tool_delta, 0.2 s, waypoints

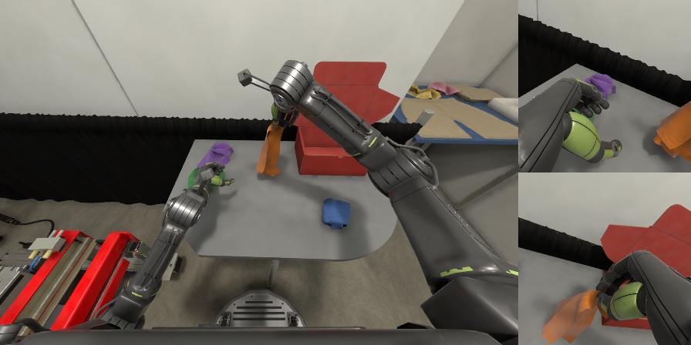R 55 311 488, -13 98 17, 32 -12 94, 0, tips 16 45 122, 21 58 125, 4 56 124, -12 54 122, -28 55 109. L -118 460 405, 59 58 56, 61 13 -78, 51, tips 15 -14 124, 21 -80 125, 4 -80 126, -13 -80 122, -28 -82 110. Base. Head 0 48. Camera 1360, 0 74 67, 100 0 0

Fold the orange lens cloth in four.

R510504498501502515500t502514494i499489496m500496498r500500500l500500500 L502506498506501493499t500500500i500499500m500501500r500501500l500500500 B500500500
